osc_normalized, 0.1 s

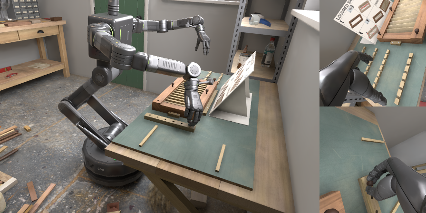R 594 -448 831, -15 -9 -98, 51 -86 0, 11, tips 15 30 124, 24 56 126, 6 57 125, -10 40 66, -22 39 60. L 547 339 964, 0 0 -100, -66 75 0, 96, tips 15 12 123, 24 -106 124, 6 -106 125, -10 -40 66, -22 -39 60. Base. Camera 642 -1271 1333, -20 86 -47, 97 26 5

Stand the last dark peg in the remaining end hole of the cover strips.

[-0.001, 0.001, 0.006, 0.000, 0.000, 0.000, 1.00, 0.003, 0.013, -0.004, 0.000, 0.000, 0.000, 0.000, 0.000, 0.000, 0.000, 0.000, -0.009, 0.003, 0.003, -0.006, 0.000, 0.000, 0.000, 0.000, 0.000, 0.000, -1.00, 0.000, 0.000, 0.000, 0.000, 0.000, 0.000, 0.000, 0.000, 0.000, 0.000, 0.000, 0.000, 0.000, 0.000, 0.000, 0.000, 0.000, 0.000]
